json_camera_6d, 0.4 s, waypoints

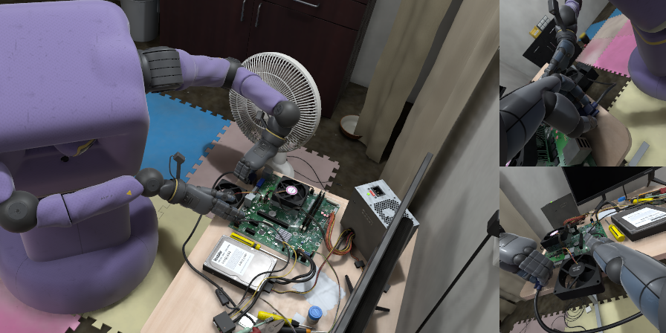R -77 73 1287, 51 -8 86, 69 64 -35, 26, tips 51 88 63, 26 130 84, 7 130 84. L -2 24 1351, -14 70 70, 65 -47 60, 24, tips 20 -19 106, 26 -59 105, 7 -59 105. Camera 984, 13 -70 -70
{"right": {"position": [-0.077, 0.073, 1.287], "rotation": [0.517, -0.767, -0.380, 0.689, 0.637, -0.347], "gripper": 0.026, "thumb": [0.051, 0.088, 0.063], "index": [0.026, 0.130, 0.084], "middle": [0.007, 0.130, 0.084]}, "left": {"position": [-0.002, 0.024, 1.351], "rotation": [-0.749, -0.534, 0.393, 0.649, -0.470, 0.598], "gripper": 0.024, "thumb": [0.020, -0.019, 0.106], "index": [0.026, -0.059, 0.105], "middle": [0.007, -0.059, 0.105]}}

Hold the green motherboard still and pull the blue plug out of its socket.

{"right": {"position": [-0.079, 0.084, 1.295], "rotation": [0.561, -0.724, -0.400, 0.675, 0.680, -0.286], "gripper": 0.022, "thumb": [0.051, 0.089, 0.063], "index": [0.026, 0.130, 0.084], "middle": [0.007, 0.123, 0.092]}, "left": {"position": [0.002, 0.008, 1.366], "rotation": [-0.832, -0.460, 0.311, 0.542, -0.548, 0.638], "gripper": 0.009, "thumb": [0.022, -0.061, 0.085], "index": [0.026, -0.032, 0.091], "middle": [0.007, -0.044, 0.100]}}
